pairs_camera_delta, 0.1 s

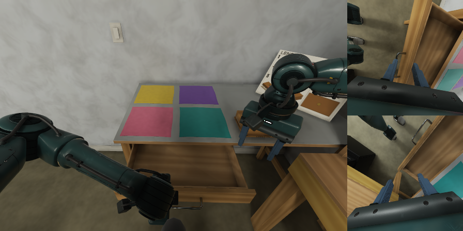R 222 87 410, 1 80 61, -76 -39 52, 66. L -32 258 474, 1 49 87, 2 -87 49, 40. Base. Head 0 38. Camera 1384, 0 -79 -61

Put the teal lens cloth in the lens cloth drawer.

R: position x=-10 y=-10 z=+20 rotation rx=+0.5 ry=+5.9 rz=+4.6 grip=-3 | L: position x=-13 y=-26 z=+1 rotation rx=-4.5 ry=-0.7 rz=+0.1 | base forward=+0 left=+0 turn_left=+0.0 | head pan=+0.1 tilt=+0.0
